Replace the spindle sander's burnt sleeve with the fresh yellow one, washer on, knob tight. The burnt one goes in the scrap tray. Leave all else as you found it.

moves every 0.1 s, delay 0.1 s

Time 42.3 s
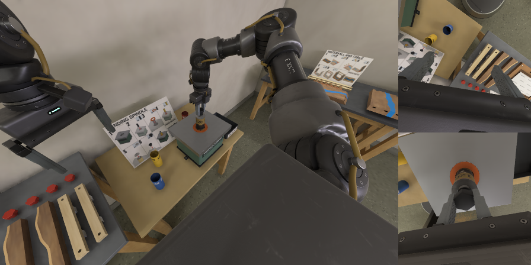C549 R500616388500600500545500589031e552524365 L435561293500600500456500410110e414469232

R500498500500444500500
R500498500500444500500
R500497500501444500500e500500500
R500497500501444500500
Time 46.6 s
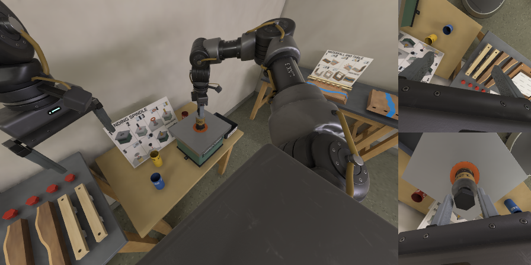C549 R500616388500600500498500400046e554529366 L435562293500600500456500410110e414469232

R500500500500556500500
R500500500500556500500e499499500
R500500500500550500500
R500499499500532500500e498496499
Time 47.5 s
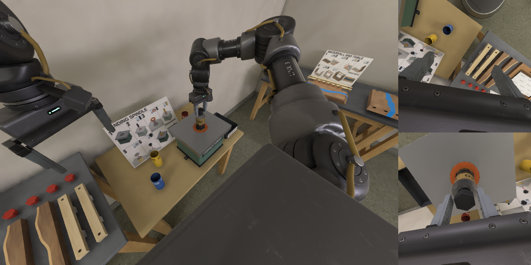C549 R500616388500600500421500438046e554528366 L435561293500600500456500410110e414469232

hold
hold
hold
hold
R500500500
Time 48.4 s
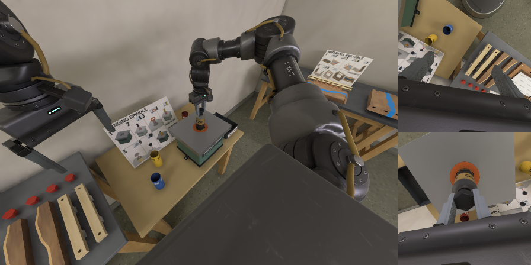C549 R500616388500600500431500428032e553528366 L435561293500600500456500410110e414469232

R500500500500445500500e498491498
R500499500500444500500
R500499500500444500500
R500499500500444500500
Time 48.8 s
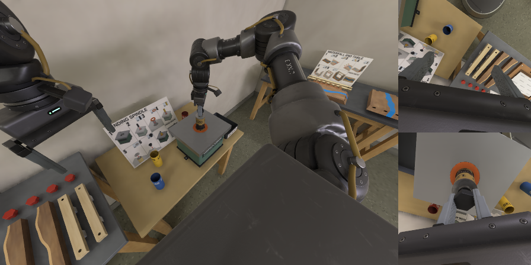C549 R500616388500600500503500400032e553525365 L435562293500600500456500410110e414470232

R500499500500444500500
R500499500500444500500
R500499500500444500500
R500499500500444500500e499503501
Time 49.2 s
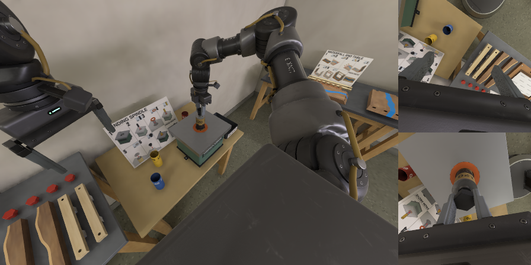C549 R500616388500600500580500440032e552524365 L435562293500600500456500410110e414470232

R500499500500444500500
R500499500500444500500
R500499500500444499500e499500500
R500498500500445499500
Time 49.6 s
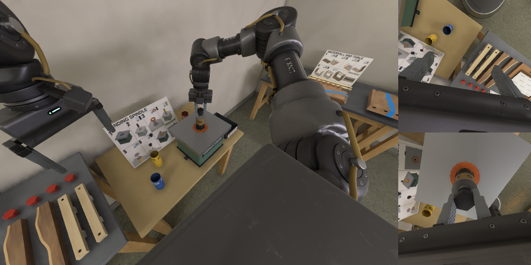C549 R500616388500600500600500507032e552524365 L435562293500600500456500410110e414470232

R500498500500444499500
R500498500500444499500e499499500
R500498500500444499500
R500498500500444500500
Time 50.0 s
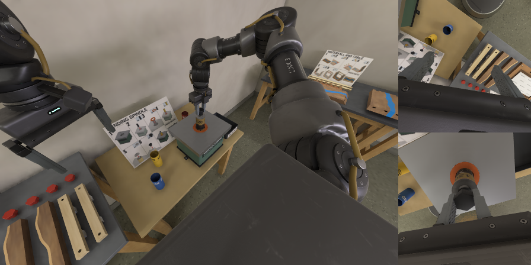C549 R500616388500600500557500582032e552524365 L435562293500600500456500410110e414470232

R500498500500444500500e500500500
R500498500501443500500
R501498500500444500500
R500498500500444500500e500500500
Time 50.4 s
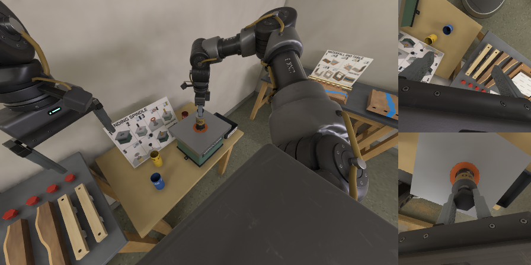C549 R500616388500600499489501599032e552524365 L435562293500600500456500410110e414470232

R500498500501444500500
R500497500500444500500
R500497500500444500500
R500497500501449500500
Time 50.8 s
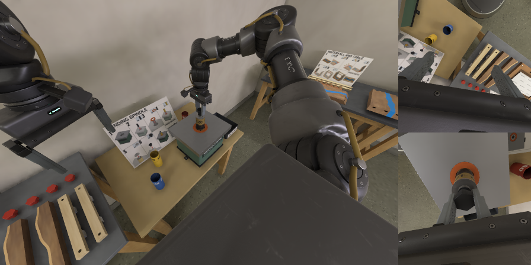C549 R500616388500600500421500561031e552523364 L435562293500600500456500410110e414469232

R500497500501469500500
R500497500500488500500
hold
hold
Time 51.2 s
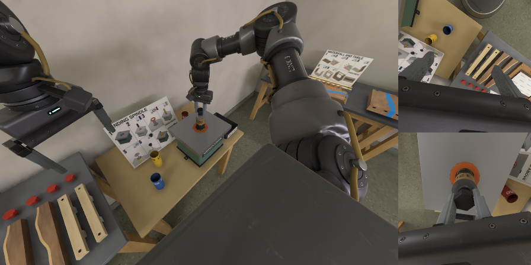C549 R500616388500600500407500536031e551522364 L435562293500600500456500410110e414470232

R500499499500500500500
hold
hold
hold
R500499499500500500515
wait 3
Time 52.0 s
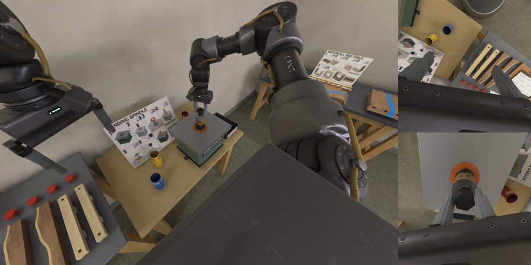C549 R500616388500600500407500536046e551522364 L435562293500600500456500410110e414470232

R500500500500503500500
R500500501500521500500
R500499501500541500500
R500499500501552500500
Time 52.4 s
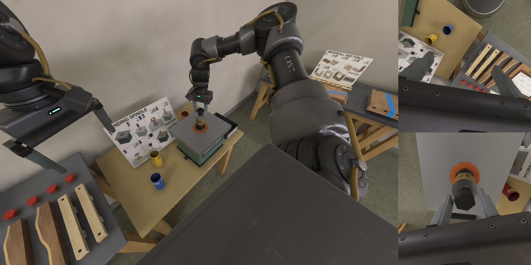C549 R500616388500600500421500562046e552523365 L435562293500600500456500410110e414470232

R501500500501556500500
R500500500500556500500
R500500500500556500500e501505501
R500500500500556500500
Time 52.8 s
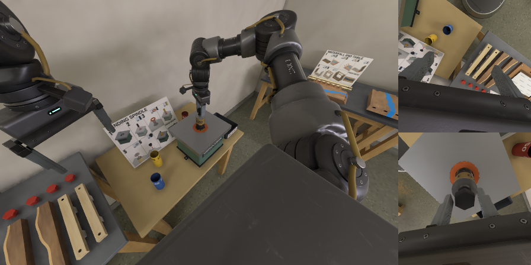C549 R500616388500600500480500598046e553526365 L435562293500600500456500410110e414470232

R500500500500555500500
R500500500500556500500
R500500499500556500500e501504501
R500500499500556500500e500495499
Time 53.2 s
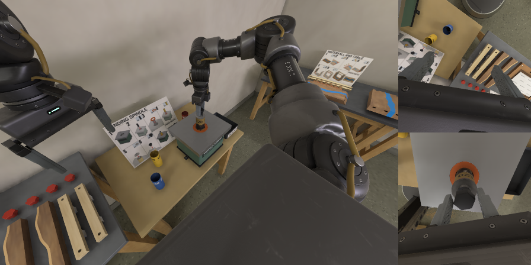C549 R500616388500600500557500582046e554529366 L435561293500600500456500410110e414469232

R500500500500556500500
R500500500500555500500
R500500500500556500500e500500500
R500500500500556500500
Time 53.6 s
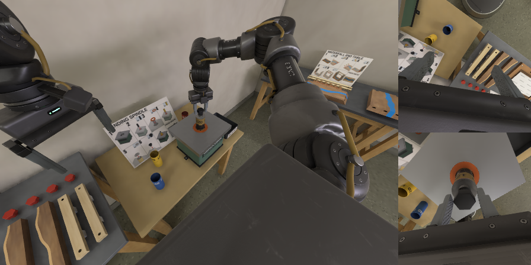C549 R500616388500600500599500516046e554529366 L435562293500600500456500410110e414470232

R500499499500556500500e499500500
R500500499500555500500e499499500
R500500500500555499500e498495499
R500500500500555500500
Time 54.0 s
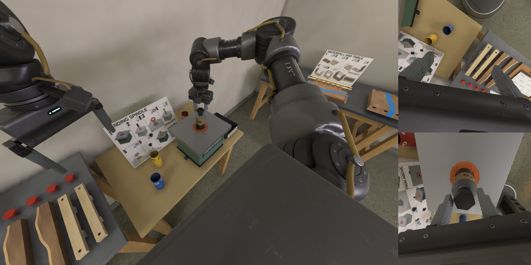C549 R500616388500600500580500440046e553528366 L435562293500600500456500410110e414470232

R500500500500556500500
R500500500500556500500e499499500
R500501500500556500500
R500500499500555500500e500500500
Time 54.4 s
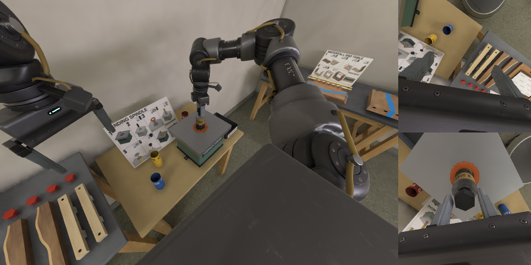C549 R500616388500600500512500401046e553529366 L435562293500600500456500410110e414470232

R500500499500556500500e500497499
R500499500500555500500
R500500500500553500500e501501500
R500500500500535500500
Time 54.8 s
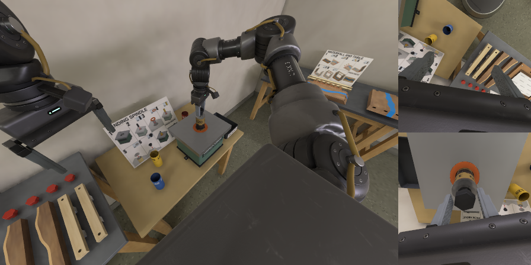C549 R500616388500600500437500422046e554529366 L435561293500600500456500410110e414469232

R500500500500515500500
hold
hold
R500500499500499500469
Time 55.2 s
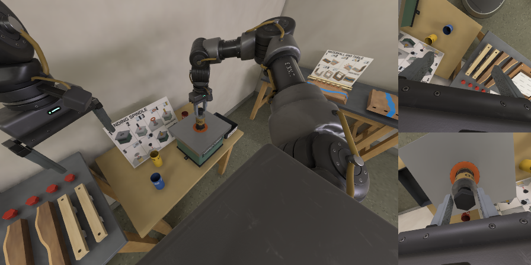C549 R500616388500600500421500438046e554529366 L435561293500600500456500410110e414469232

hold
hold
hold
hold
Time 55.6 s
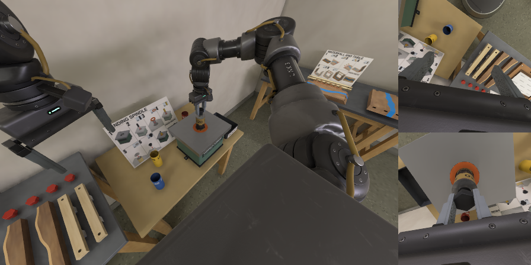C549 R500616388500600500422500438031e554529366 L435561293500600500456500410110e414469232

hold
R500499500500498500500
R500499500500480500500
R500499500500459500500
R500499500500447500500
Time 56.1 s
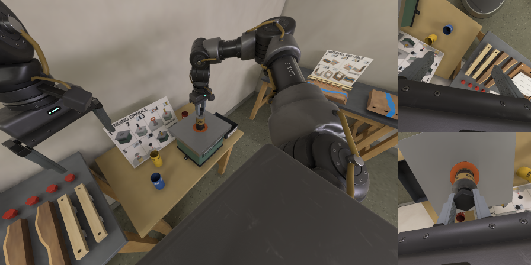C549 R500616388500600500451500413031e554528366 L435561293500600500456500410110e414469232

R500499500500445500500e497491498
R500499500500444500500
R500499500500443500500
R500499500500444500500
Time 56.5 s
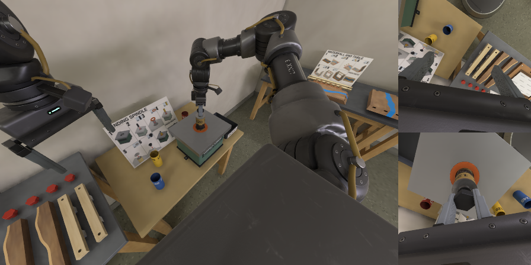C549 R500616388500600500529500404031e553526365 L435561293500600500456500410110e414469232

R500499500500444500500
R500498500500444500500
R500498500500445500500
R500498500500444500500
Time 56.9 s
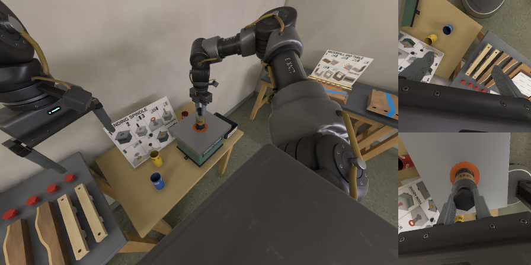C549 R500616388500600500589500455031e552524365 L435561293500600500456500410110e414469232

R500498500500444500500e500502501
R500498500500445500500
R500498500500445500500e501500500
R500498500500445500500e500501500
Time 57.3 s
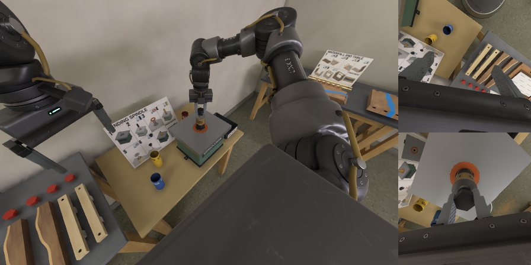C549 R500616388500600500597500523031e552524365 L435562293500600500456500410110e414470232

R500498500500445500500
R500498500500445500500
R500498500500443500500e500500500
R500497500500443500500
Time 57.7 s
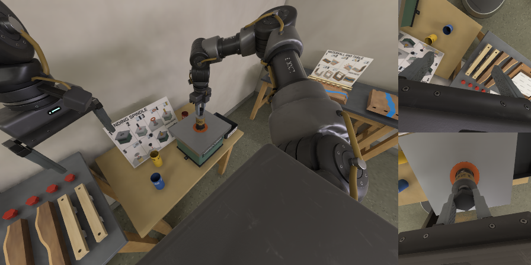C549 R500616388500600500552500586031e552524365 L435561293500600500456500410110e414469232

R500497500500444500500
R500497500500444500500e501500500
R500497500500444500500
R500497500500444500500
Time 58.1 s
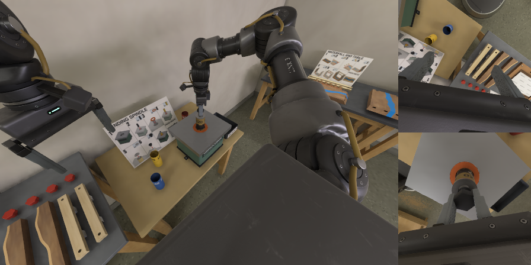C549 R500616388500600500474500596031e552524365 L435561293500600500456500410110e414469232

R500497500500444500500e499499500
R500499500500444500500
R501501500500446500500
R500500500500464500500
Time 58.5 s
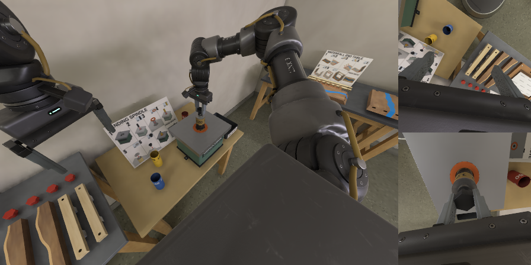C549 R500616388500600500413500549031e552523365 L435562293500600500456500410110e414470232

R500500500500485500500
hold
hold
R500494500500502500500
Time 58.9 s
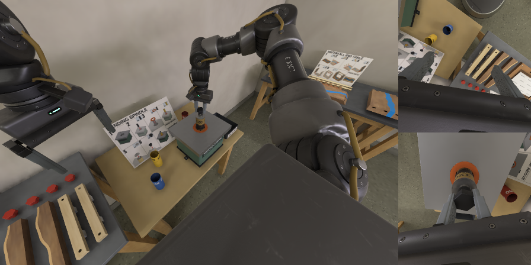C549 R500615388500600500407500537031e552523365 L435562293500600500456500410110e414470232

R499488498500504500500
R489483492500507500500
R478483484500510500500
R466489476500511499500
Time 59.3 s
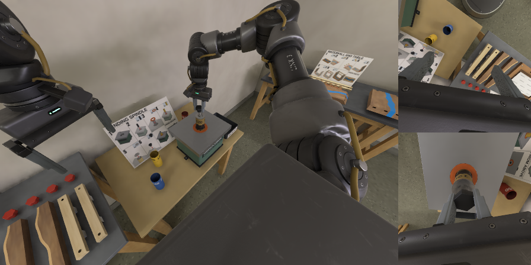C549 R496610385500600500411500546031e549520364 L435562293500600500456500410110e414470232

R459498471500512500500
R459511472500511500500
R466523476500510500500
R480538485500506500500e476520504
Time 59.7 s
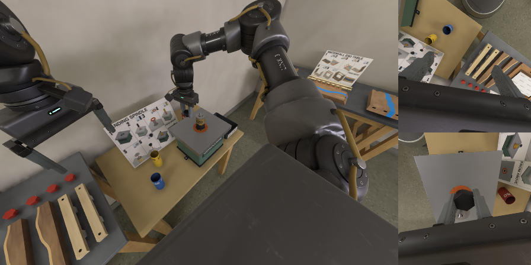C549 R480613375501600500419501559031e536522364 L435562293500600500456500410110e415470232

R492548494e487527506
R499551500e491529506
R501548501
R501538500
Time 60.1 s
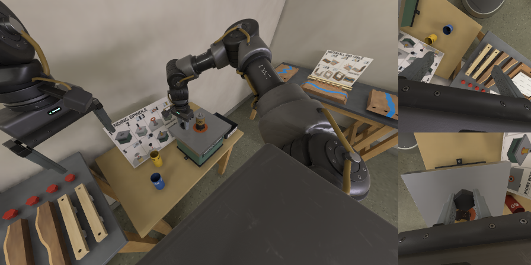C549 R478633373501600500421501561031e530533366 L435562293500600500456500410110e414470232

R501529499
R500519500
R500513500
R500506500
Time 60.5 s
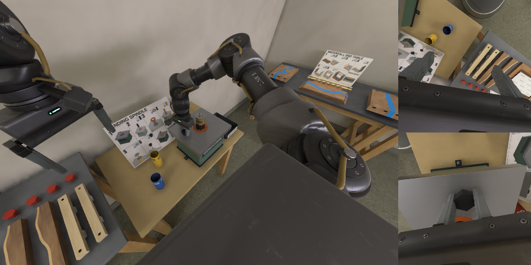C549 R478643373500600500421500561031e529540367 L435562293500600500456500410110e414470232

hold
hold
R500500500500501500515
hold
hold
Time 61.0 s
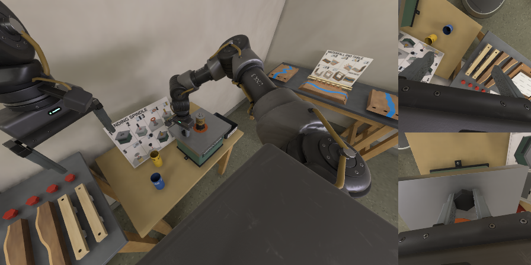C549 R478643373500600500421500561031e529540367 L435562293500600500456500410110e414470232

hold
hold
hold
R500497500
R500491500
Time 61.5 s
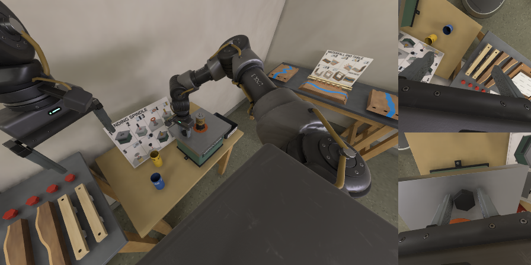C549 R478643373500600500421500561046e529540367 L435562293500600500456500410110e414470232

R500481500
R500469499
R500457500
R500449499
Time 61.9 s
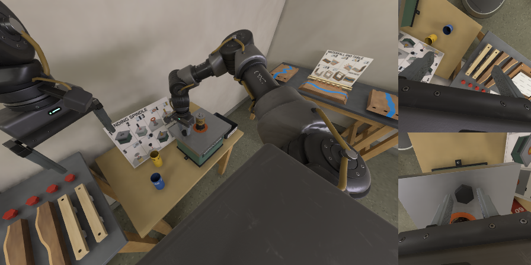C549 R478631373500600500421500561046e531533366 L435562293500600500456500410110e414470232

R503447502
R509450505
R519462513
R532479522e530486497
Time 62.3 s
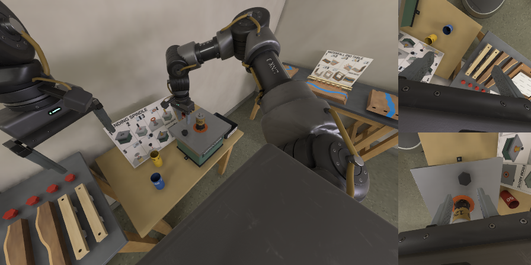C549 R480613375500600500421500561046e538521364 L435562293500600500456500410110e414470232

R542494529
R544501531
R536511525
R520524514
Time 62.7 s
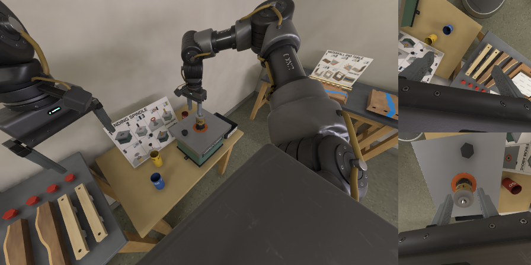C549 R497610386500600500421500561046e551521364 L435561293500600500456500410110e414469232

R507528505
R501523501
R499513500
hold
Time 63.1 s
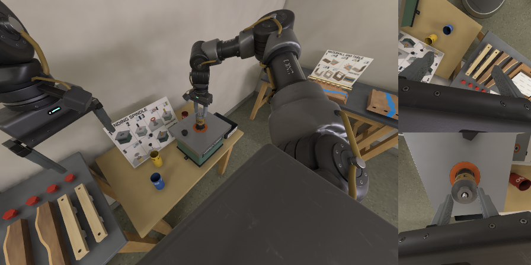C549 R500620388500600500421500561046e552527365 L435562293500600500456500410110e415469232

hold
R501500499
hold
R500500500500500500469
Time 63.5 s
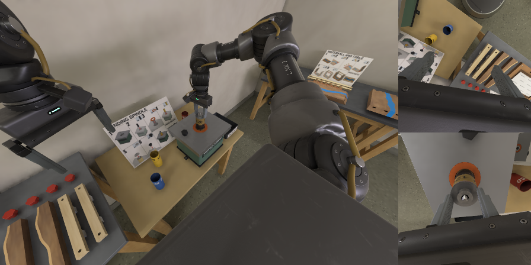C549 R500621388500600500421500561046e552527366 L435561293500600500456500410110e414469232

hold
hold
hold
hold
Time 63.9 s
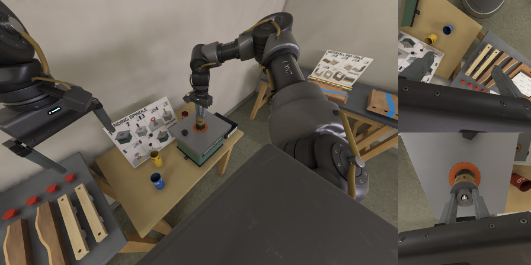C549 R500621388500600500421500561027e552527366 L435562293500600500456500410110e414469232

hold
R500496499
R500490499
R500479496
R500467491
